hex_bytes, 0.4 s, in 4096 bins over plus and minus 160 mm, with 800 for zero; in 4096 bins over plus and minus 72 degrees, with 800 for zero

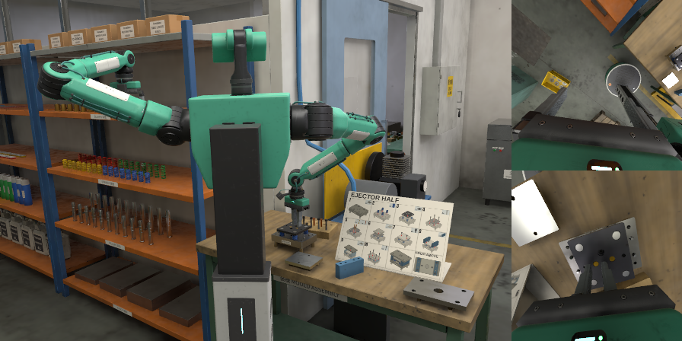R 160 658 1859, -1 100 1, -67 -1 75, 19. L -525 131 1787, 0 100 0, 100 0 -10, 110. Base. Camera 773, -1 22 98, 100 4 0

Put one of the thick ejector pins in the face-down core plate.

518911750800800800CD9800800800800800800000800800800
